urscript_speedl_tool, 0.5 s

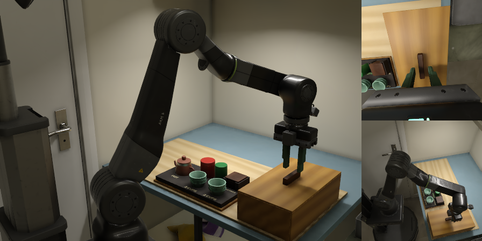R 311 490 1034, 0 100 0, 72 0 -69, 33. Base. Camera 641, -1 32 95, 100 3 0

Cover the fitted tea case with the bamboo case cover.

speedl(in_tool([-0.001, -0.001, 0.015, 0.01, 0.00, 0.00]), a=5)
rq_move(178)
set_base([0.000, 0.000, 0.000])
